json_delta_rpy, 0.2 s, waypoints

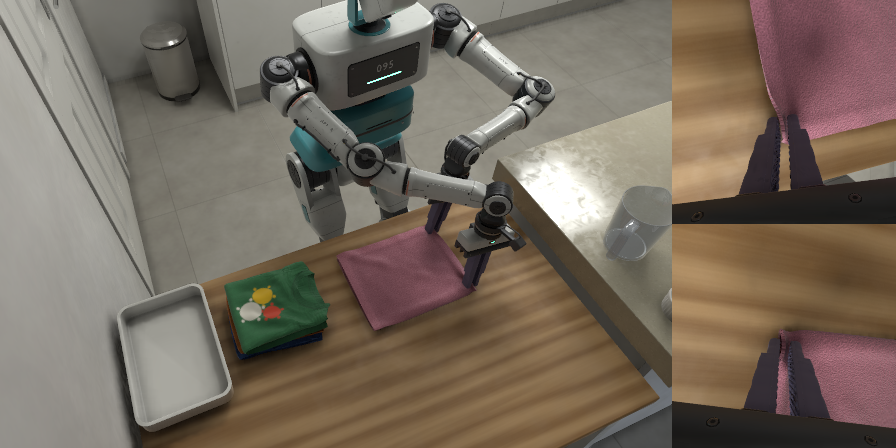R 594 -3 819, 12 -17 -98, -10 -98 16, 11. L 406 13 818, 2 -21 -98, -10 -97 21, 10. Base. Camera 1084 -624 1952, -56 28 -78, 48 88 -2

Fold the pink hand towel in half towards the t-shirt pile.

{"right": {"position": {"x": 0.0, "y": -3.0, "z": -1.0}, "rotation": {"roll": -0.1, "pitch": 0.0, "yaw": 0.0}, "grip": 0.05}, "left": {"position": {"x": -1.0, "y": -2.0, "z": -1.0}, "grip": 0.04}}
